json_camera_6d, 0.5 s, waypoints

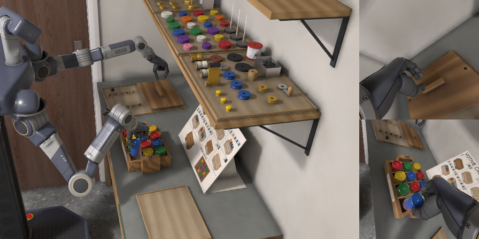R -189 96 1744, -6 83 55, 48 -46 74, 25, tips 16 19 124, 14 73 125, 7 45 63, -10 42 56, -22 42 51. L -107 -235 2260, -5 82 56, -94 15 -30, 16, tips 15 -32 124, 23 -63 125, 6 -62 125, -10 -40 66, -21 -39 60. Base. Camera 2026, 5 -83 -56
{"right": {"position": [-0.189, 0.096, 1.744], "rotation": [-0.875, -0.310, 0.371, 0.480, -0.464, 0.744], "gripper": 0.025, "thumb": [0.016, 0.019, 0.124], "index": [0.014, 0.073, 0.125], "middle": [0.007, 0.045, 0.063], "ring": [-0.010, 0.042, 0.056], "little": [-0.022, 0.042, 0.051]}, "left": {"position": [-0.107, -0.235, 2.260], "rotation": [0.332, 0.546, -0.769, -0.942, 0.149, -0.302], "gripper": 0.016, "thumb": [0.015, -0.032, 0.124], "index": [0.023, -0.063, 0.125], "middle": [0.006, -0.062, 0.125], "ring": [-0.010, -0.040, 0.066], "little": [-0.021, -0.039, 0.060]}, "base": [0.000, 0.000, 0.000]}

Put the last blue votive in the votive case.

{"right": {"position": [-0.190, 0.098, 1.751], "rotation": [-0.875, -0.311, 0.372, 0.482, -0.466, 0.742], "gripper": 0.010, "thumb": [0.016, 0.037, 0.121], "index": [0.017, 0.056, 0.122], "middle": [0.007, 0.045, 0.063], "ring": [-0.010, 0.043, 0.056], "little": [-0.021, 0.041, 0.052]}, "left": {"position": [-0.107, -0.236, 2.259], "rotation": [0.332, 0.547, -0.769, -0.942, 0.149, -0.301], "gripper": 0.016, "thumb": [0.015, -0.032, 0.124], "index": [0.023, -0.063, 0.126], "middle": [0.006, -0.062, 0.125], "ring": [-0.010, -0.040, 0.066], "little": [-0.021, -0.039, 0.061]}, "base": [0.000, 0.000, 0.000]}
